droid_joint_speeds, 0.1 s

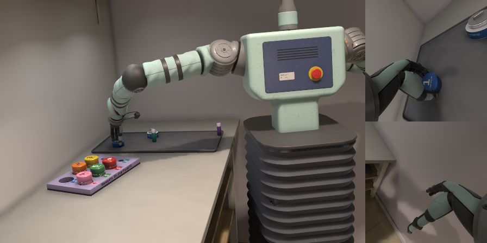R joints 52 51 -48 143 88 -136 132, 378 -136 163, -1 0 -100, 100 0 -1, 81, tips 13 -10 103, 18 89 104, 3 90 105. L joints -32 80 9 87 82 -30 25, 313 657 22, 0 0 -100, -92 -40 0, 42, tips 13 -13 104, 21 -67 105, 5 -67 105. Torso joints 254. Base. Camera -1449 457 544, 97 -4 -25, -7 -99 -8

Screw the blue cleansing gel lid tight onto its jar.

[0.00, 0.00, 0.00, 0.00, 0.00, 0.00, 0.00, 0.00, 0.000, 0.000, 0.000, 0.000, 0.000, 0.000, 0.000, 0.000, 0.000, -0.12, 0.06, 0.11, 0.05, 0.05, -0.01, 0.03, 0.67, 0.000, 0.000, 0.000, 0.000, 0.000, 0.000, -0.001, 0.010, -0.002, 0.000, 0.000, 0.000, 0.00]
